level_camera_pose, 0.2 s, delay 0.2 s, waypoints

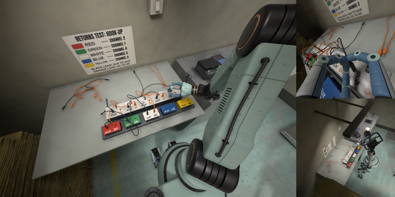R 130 521 406, -88 32 35, 44 82 37, 0, tips 0 -1 133, 11 5 134, -8 6 132. Base. Camera 1503, 0 85 53, 100 0 0
R532630352412532535544582537000t500500500i500500500m500500500 B500500500

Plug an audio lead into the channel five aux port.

R532633351412532535545581537000t500511491i484492488m513491489
